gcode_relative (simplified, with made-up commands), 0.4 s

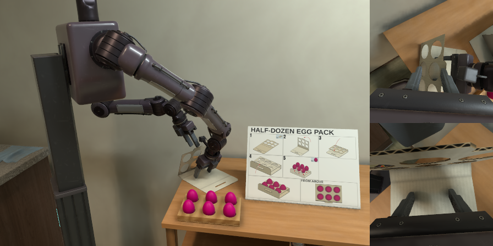R 472 -58 17, -8 48 -88, 99 16 0, 74. L 462 0 146, 40 -15 -90, 15 -96 23, 40. Base. Camera -199 -1147 677, 45 84 -31, 87 -49 -5

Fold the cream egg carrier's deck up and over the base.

T1 G91 G1 X-0.2 Y-0.1 Z0.1 A0.0 B0.0 C0.0 S73.0
T2 G91 G1 X-11.8 Y61.9 Z11.1 A-9.6 B-1.4 C0.2 S40.4
